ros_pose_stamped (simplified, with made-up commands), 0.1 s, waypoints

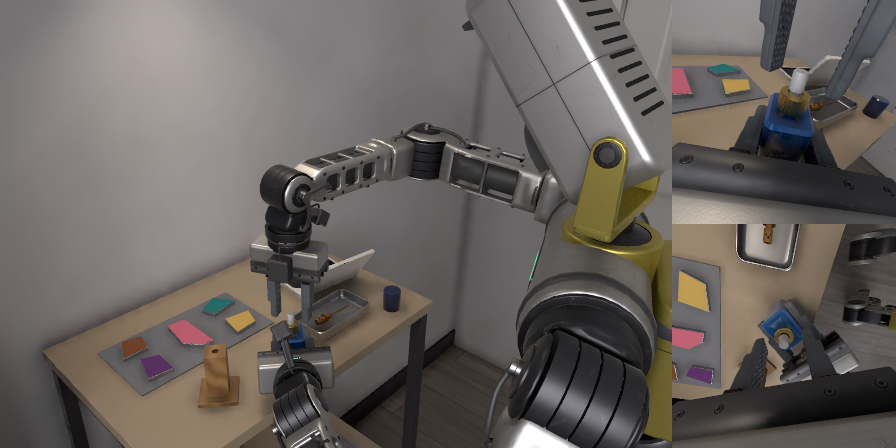R 463 -16 109, 0 0 -100, -99 -11 0, 42. L 470 -26 42, 53 -83 -17, -84 -54 0, 40. Base. Camera 76 648 627, 38 -82 -43, -91 -42 0
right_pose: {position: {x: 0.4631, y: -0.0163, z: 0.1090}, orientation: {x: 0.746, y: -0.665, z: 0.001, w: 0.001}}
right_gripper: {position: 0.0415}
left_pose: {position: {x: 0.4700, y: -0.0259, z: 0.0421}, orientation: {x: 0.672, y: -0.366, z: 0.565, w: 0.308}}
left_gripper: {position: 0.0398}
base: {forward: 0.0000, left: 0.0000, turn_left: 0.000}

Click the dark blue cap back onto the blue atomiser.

right_pose: {position: {x: 0.4584, y: -0.0277, z: 0.1420}, orientation: {x: 0.796, y: -0.605, z: 0.023, w: 0.017}}
left_pose: {position: {x: 0.4700, y: -0.0253, z: 0.0412}, orientation: {x: 0.673, y: -0.365, z: 0.565, w: 0.308}}
left_gripper: {position: 0.0300}
base: {forward: -0.0003, left: 0.0000, turn_left: 0.000}
